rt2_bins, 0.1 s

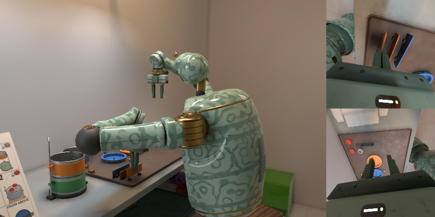R 464 -354 308, -1 0 -100, -100 -1 1, 36. L 374 114 54, 1 0 -100, 99 -16 1, 2. Base. Camera -138 1113 462, 36 -92 -14, -93 -36 1

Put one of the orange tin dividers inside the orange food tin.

0 128 128 128 128 128 128 172 119 130 143 128 128 128 255 128 128 128
